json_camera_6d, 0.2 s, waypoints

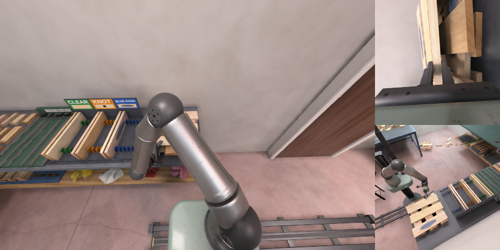R -159 113 759, 28 -41 87, 1 90 43, 15. Base. Camera 739, 0 -67 -74
{"arm": {"position": [-0.159, 0.113, 0.759], "rotation": [0.961, 0.109, -0.253, 0.010, 0.904, 0.428], "gripper": 0.015}, "base": [0.000, 0.000, 0.000]}

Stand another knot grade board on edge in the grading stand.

{"arm": {"position": [-0.159, 0.112, 0.757], "rotation": [0.961, 0.103, -0.256, 0.010, 0.915, 0.404], "gripper": 0.000}, "base": [0.000, 0.000, 0.000]}
